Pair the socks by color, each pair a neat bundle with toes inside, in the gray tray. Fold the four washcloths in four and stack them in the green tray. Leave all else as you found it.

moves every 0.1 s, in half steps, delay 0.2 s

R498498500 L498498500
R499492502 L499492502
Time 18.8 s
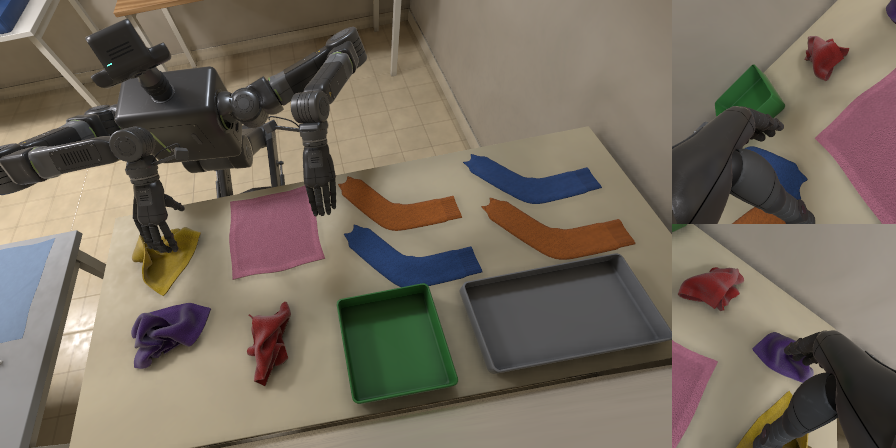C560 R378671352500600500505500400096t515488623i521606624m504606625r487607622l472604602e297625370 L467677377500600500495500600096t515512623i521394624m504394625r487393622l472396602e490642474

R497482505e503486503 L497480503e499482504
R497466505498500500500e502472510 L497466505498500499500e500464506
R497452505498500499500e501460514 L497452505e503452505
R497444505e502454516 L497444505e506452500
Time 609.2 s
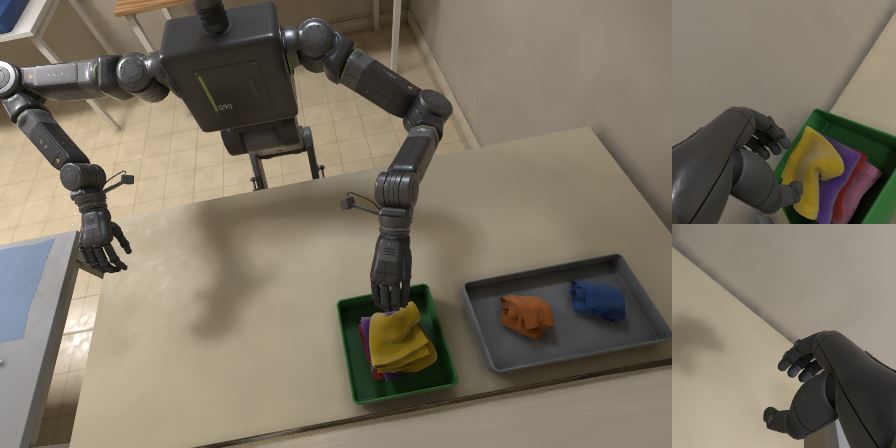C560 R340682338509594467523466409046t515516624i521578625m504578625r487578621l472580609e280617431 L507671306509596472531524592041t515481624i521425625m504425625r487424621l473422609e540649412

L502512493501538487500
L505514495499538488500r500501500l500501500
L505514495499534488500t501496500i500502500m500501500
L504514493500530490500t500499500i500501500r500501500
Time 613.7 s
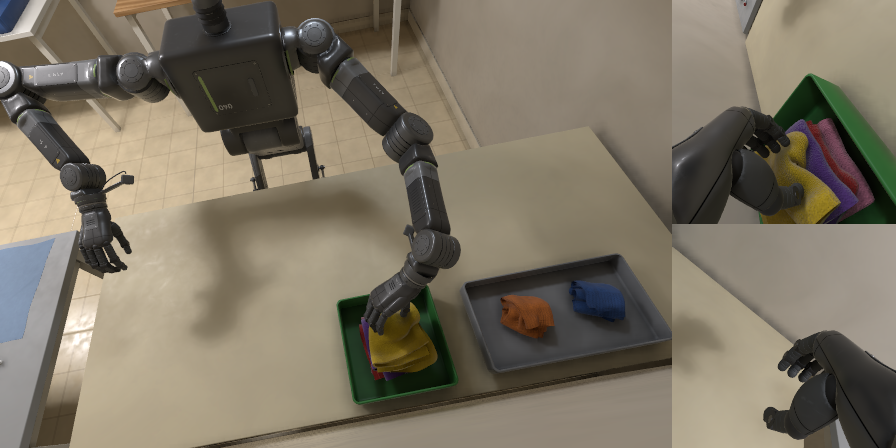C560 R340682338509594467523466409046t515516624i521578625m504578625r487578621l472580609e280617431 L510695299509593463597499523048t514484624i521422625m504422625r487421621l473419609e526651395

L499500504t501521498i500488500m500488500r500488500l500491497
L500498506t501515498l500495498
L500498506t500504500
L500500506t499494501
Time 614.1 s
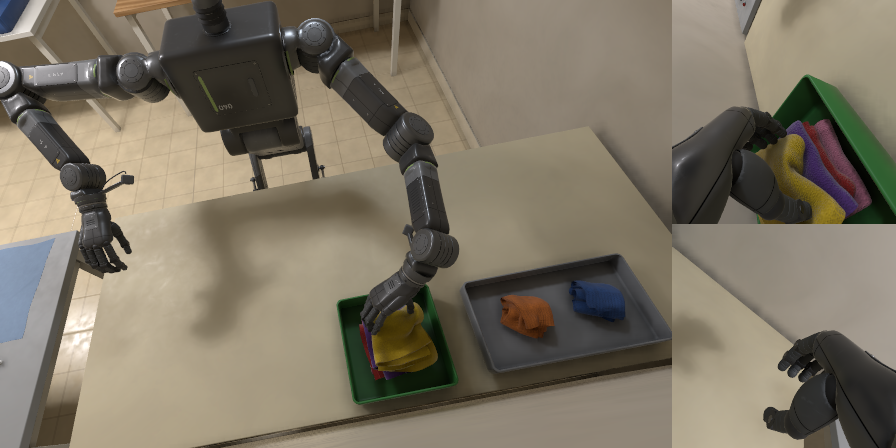C560 R340682338509594467523466409046t515516624i521578625m504578625r487578621l472580609e280617431 L509696300509592463597499523087t515506623i521405625m504405625r487405622l472405607e526652396

L500500506t499491502e507496504
L500500506t500492502i500503500m500502500r500504500l500503501
L500498506t500489502i500506501m500504500r500507500l500506502
L497498505t500490502i500506501
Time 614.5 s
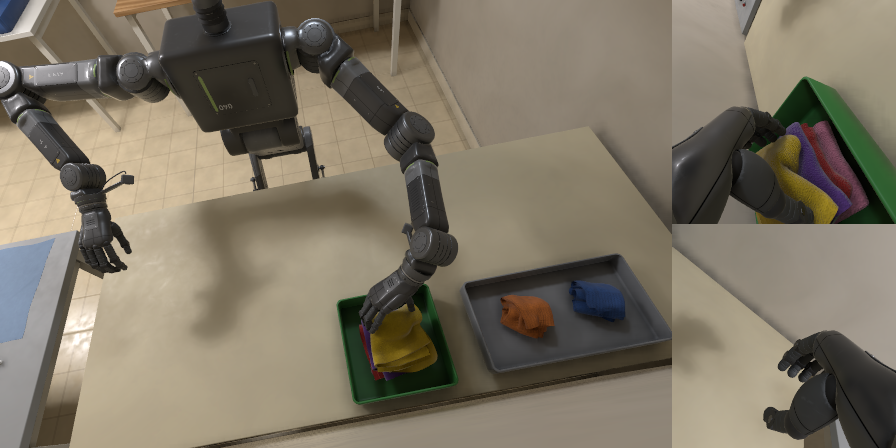C560 R340682338509594467523466409046t515516624i521578625m504578625r487578621l472580609e280617431 L509696301509593463597499523089t515507624i521403625m504403625r487403622l472403606e527652397

L499498504t500494500i500503500r500504500
L499500504t500500499l500501501
L499500504t500503499r500502500l500501501
L499500504t500502500m500502500r500503500l500503501
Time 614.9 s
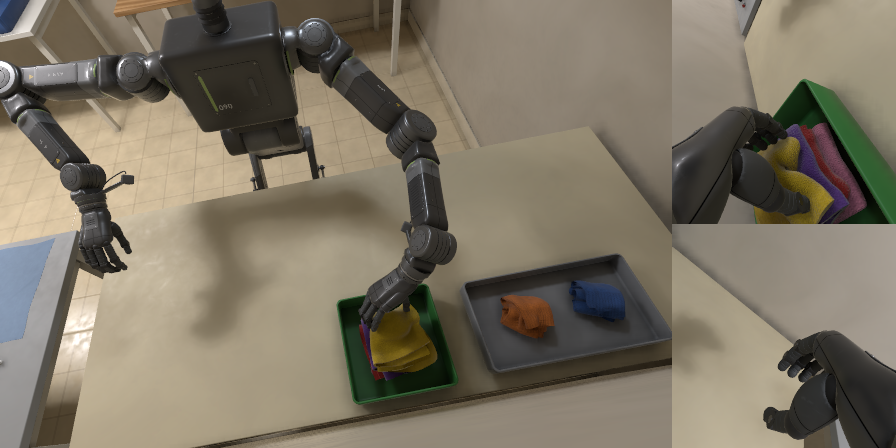C560 R340682338509594467523466409046t515516624i521578625m504578625r487578621l472580609e280617431 L509696302509592463597499523073t515496626i521409626m504407625r487409621l472408608e528652398

Lt500501500r500503500l500503501
hold
L500498502t500501500
hold
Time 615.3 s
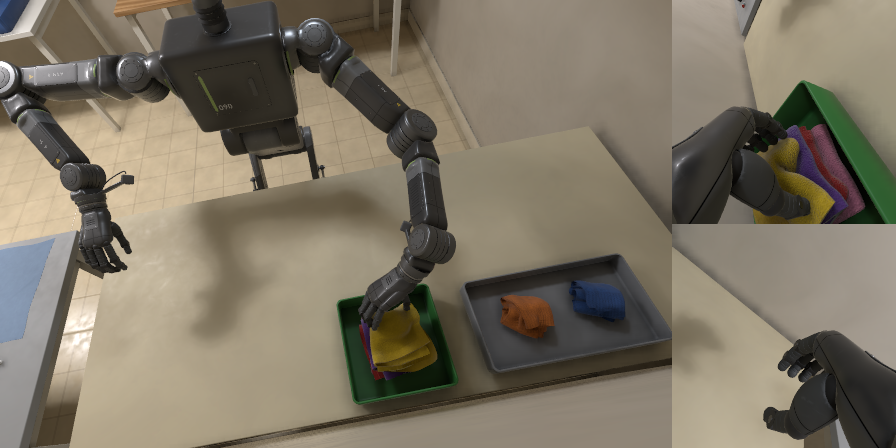C560 R340682338509594467523466409046t515516624i521578625m504578625r487578621l472580609e280617431 L508696302509592463597500523075t515499625i521409626m504409625r487413621l472411609e529652399

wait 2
L500486502t501496500i500502500m500501500
L501472504t501490500i500504500m500502500
L501462504500500502500t501485500i500507500m500504500
L501460504t500502499i500501500m500502500r500503500l500502500
L499468502t500502499i500504500m500505500r500505500l500504500
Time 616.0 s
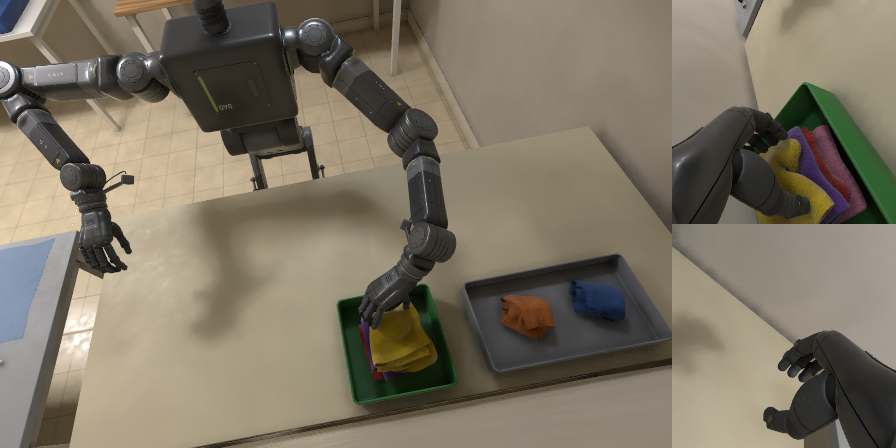C560 R340682338509594467523466409046t515516624i521578625m504578625r487578621l472580609e280617431 L508694303509592463597499523071t515496625i521411626m504410625r487413621l472411609e529651399

L499480502t500499499i500504500m500505500r500505500l500504500
L497494503501498504500m500505500l500503500
L494496501499498504500t500495500i500503500m500504500
L490498500499500504500t500492500i500504500
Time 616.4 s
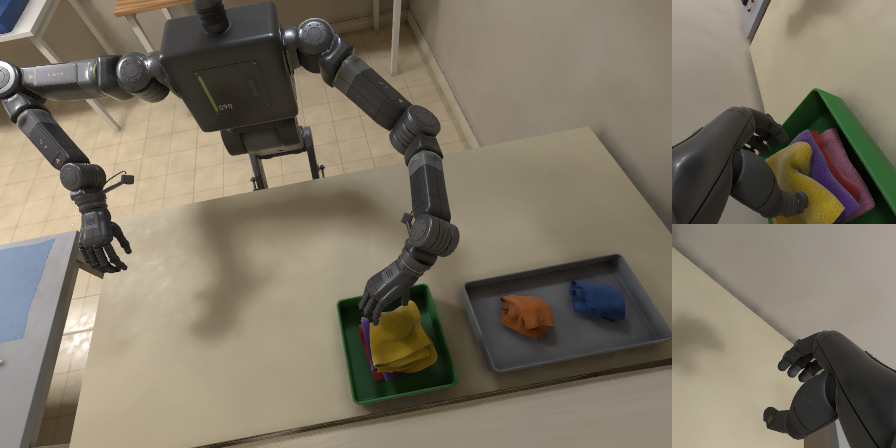C560 R340682338509594467523466409046t515516624i521578625m504578625r487578621l472580609e280617431 L508688303508593463597500523061t515492624i521417626m504415625r487418621l472415610e530649399

L485500499t500498500i500501500
L484500500499500504500t500492500i500504500m500503500
L484500500t499502500i500499500m500501500
L485498499499500504500
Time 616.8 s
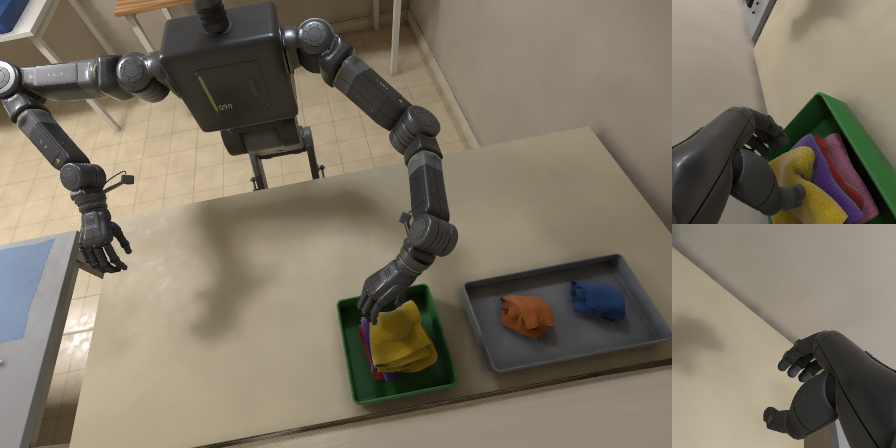C560 R340682338509594467523466409046t515516624i521578625m504578625r487578621l472580609e280617431 L506687303506593463597503523050t516485624i521421626m504419625r487419621l472417610e530650399

L487500499m500499500
L490500500499500504500
L494502500
L500510498499500502500
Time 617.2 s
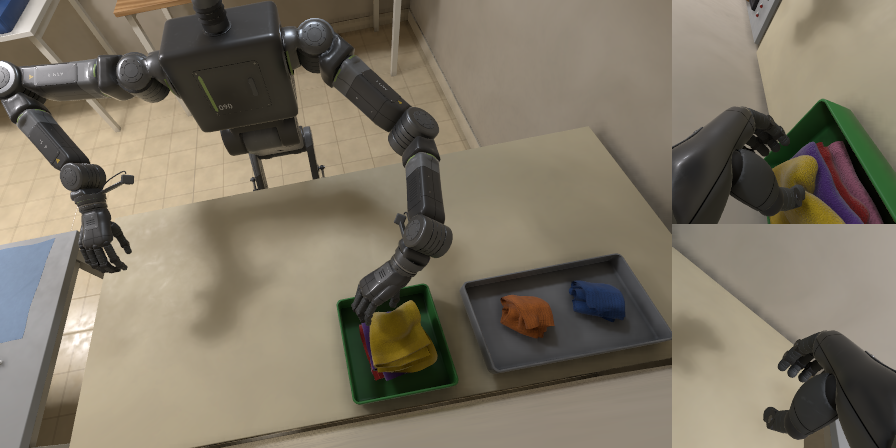C560 R340682338509594467523466409046t515516624i521578625m504578625r487578621l472580609e280617431 L503688303504593463597505524051t515486624i521420626m504420625r487419621l472417610e530651399

L501522498
L503528497
L503528495
L502524493
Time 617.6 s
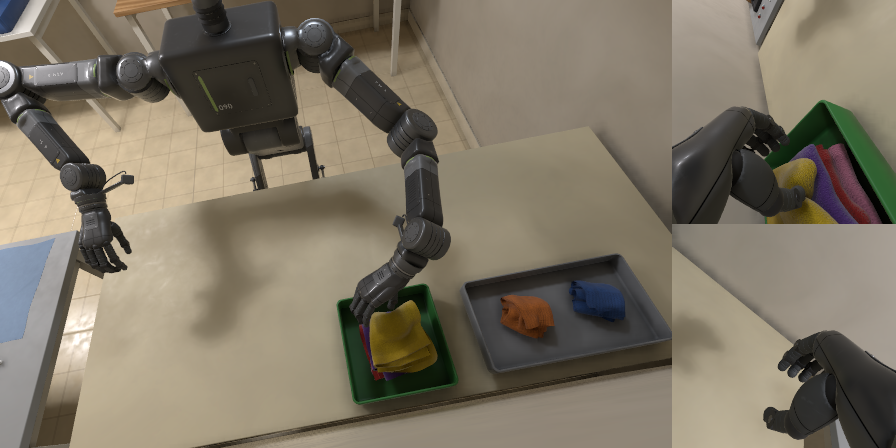C560 R340682338509594467523466409046t515516624i521578625m504578625r487578621l472580609e280617431 L502690302503593462597507523052t515487624i521420626m504420625r487419621l472417610e529652399

L500520494
L500514494
L503510495
hold
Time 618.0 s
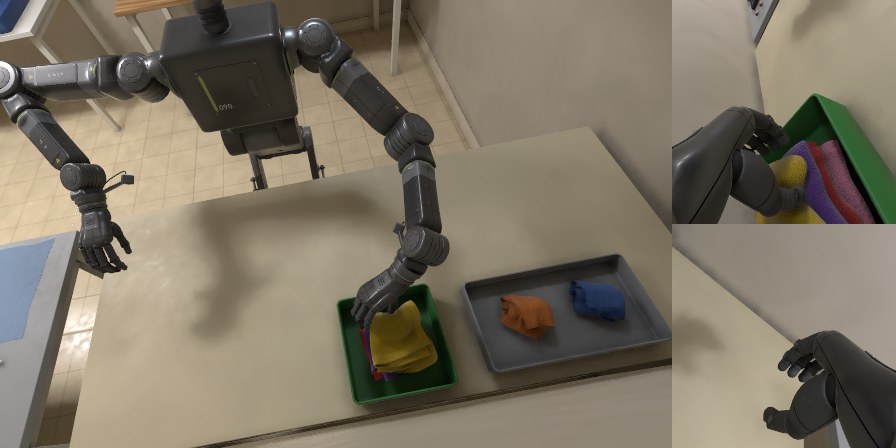C560 R340682338509594467523466409046t515516624i521578625m504578625r487578621l472580609e280617431 L502695301502593462597507523052t515487624i521420626m504420625r487419621l472417610e527654398

hold
hold
hold
hold
Lt500494500i500506500m500506500r500506500l500504500
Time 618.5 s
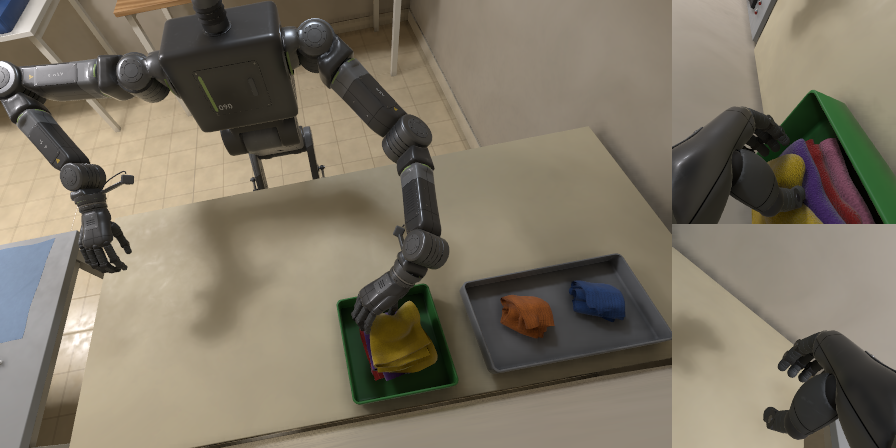C560 R340682338509594467523466409046t515516624i521578625m504578625r487578621l472580609e280617431 L502697300503593462597507524052t515487624i521420626m504420625r487419621l472417610e526654397

Lt500489500i500512500m500511500r500511500l500510500
L500498500t500488500i500513500m500512500r500512500l500510500
Lt500489500i500513500m500512500r500512500l500510500
Lt500490500i500507500m500511500r500511500l500511500
Lt500491500i500506500m500506500r500505500l500505500
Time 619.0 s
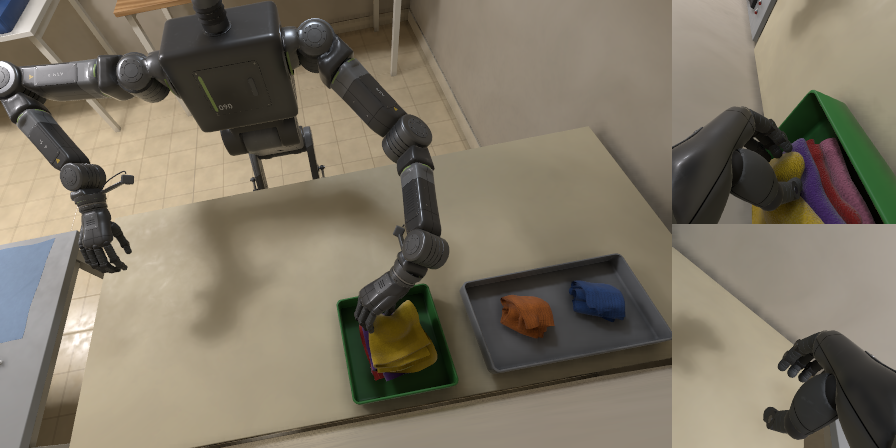C560 R340682338509594467523466409046t515516624i521578625m504578625r487578621l472580609e280617431 L502697300503593462597507524029t515476624i521433626m504432625r487431622l472427610e526654397

Lt500497500m500503500r500504500l500506499
Lt500499500
Lt501490497i500508498m500505499r500508500l500509500
Lt502480493i499512496m500507497l500508500
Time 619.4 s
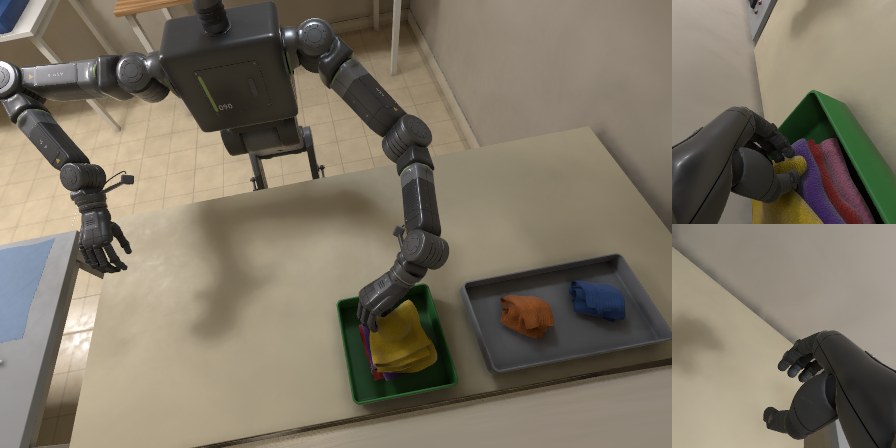C560 R340682338509594467523466409046t515516624i521578625m504578625r487578621l472580609e280617431 L502697300503593462597507524015t515469625i521439626m504439626r487439622l472437609e526654397

L500500502i499511496m500507497r500506500
Lt501490497i500506498m500504499
L500500500t501494498i500504498m500502499
L498498500t500496499i500503499m500502500r500502499l500501500
Lt500497500
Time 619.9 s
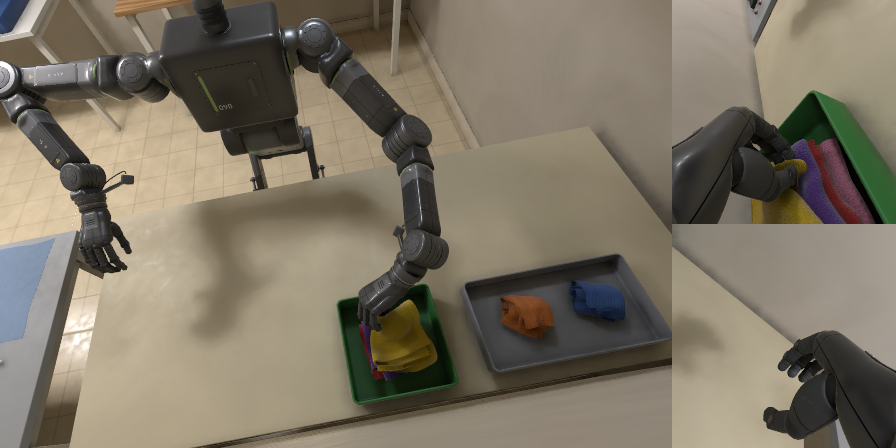C560 R340682338509594467523466409046t515516624i521578625m504578625r487578621l472580609e280617431 L502697300503593462597507524005t515463623i521444625m504443625r487446622l472445609e526654397

L498498500t500499500i500502500m500501500l500501500
Lt500499500r500502500l500501500
L498498500m500502500l500502500
L498498500t500499500
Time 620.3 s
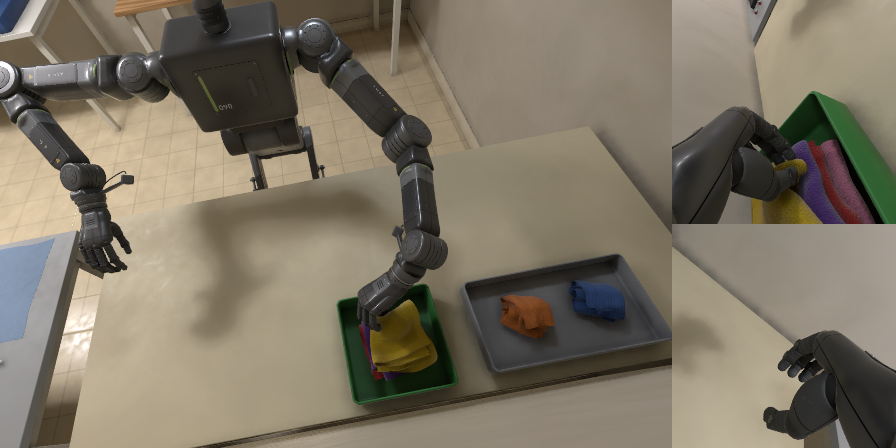C560 R340682338509594467523466409046t515516624i521578625m504578625r487578621l472580609e280617431 L502697300503593462597507524007t515465624i521444625m504443625r487448621l472446609e526654397

L498500499
L496500499r500501500
hold
L496498501
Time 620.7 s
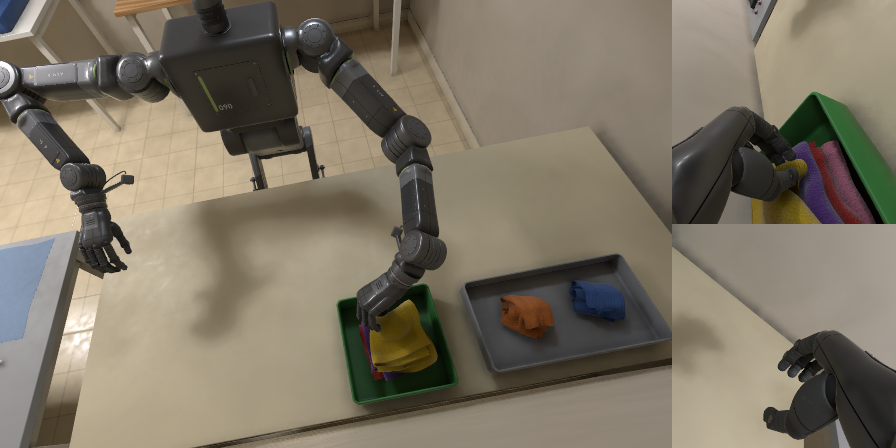C560 R340682338509594467523466409046t515516624i521578625m504578625r487578621l472580609e280617431 L501697300503593462597507524007t515466624i521444625m504444626r487449622l472448609e525655397

L496498501
L492498500
L490498500
L486496501
